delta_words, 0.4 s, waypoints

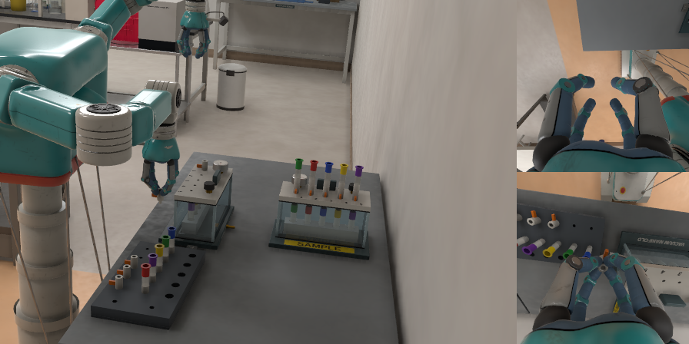R -175 574 1355, 0 100 -1, 72 0 70, 8, tips 0 -10 122, 10 0 122, 0 11 122, -11 0 122. L -167 386 1988, -1 100 0, 59 0 -81, 36, tips 0 25 123, 25 0 123, 0 -25 123, -25 0 123. Base. Camera 1555, 3 36 93, 100 -8 0

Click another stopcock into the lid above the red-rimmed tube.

R right 51 up 40 away 130 ccw 4 close 8t500519487i472500478m500473481r527500480 L right 0 close 1t500500500i500500500m500500500r500500500 B500500500
